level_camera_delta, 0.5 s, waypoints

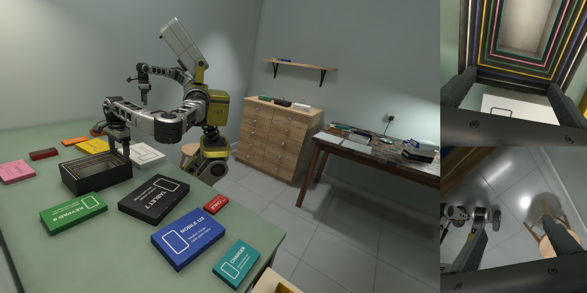R -462 363 1386, 0 100 -1, -47 1 88, 78. L -373 439 786, 0 100 0, -79 0 62, 100. Base. Camera 526, 5 41 91, 99 -11 0

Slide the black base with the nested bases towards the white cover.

L523500523500500499500 B500500500
